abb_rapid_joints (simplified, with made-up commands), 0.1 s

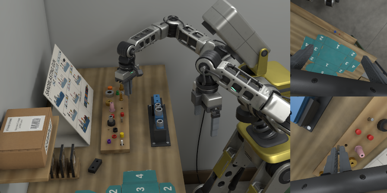R joints 117 69 -115 103 -81 88 -93, 422 -358 106, 1 0 -100, 83 56 1, 6. L joints 147 52 -107 96 128 -115 47, 350 269 355, 0 0 -100, 0 100 0, 110. Torso joints 376. Camera 891 1368 1244, -25 -80 -55, -95 32 -3
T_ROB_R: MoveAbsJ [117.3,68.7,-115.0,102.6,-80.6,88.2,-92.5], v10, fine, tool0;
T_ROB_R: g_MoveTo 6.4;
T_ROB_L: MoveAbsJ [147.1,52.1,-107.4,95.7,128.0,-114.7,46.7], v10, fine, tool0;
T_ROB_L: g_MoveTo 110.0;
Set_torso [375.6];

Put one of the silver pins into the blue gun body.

T_ROB_R: MoveAbsJ [121.2,75.5,-112.6,115.6,-79.9,93.6,-85.3], v600, fine, tool0;
T_ROB_R: g_MoveTo 3.8;
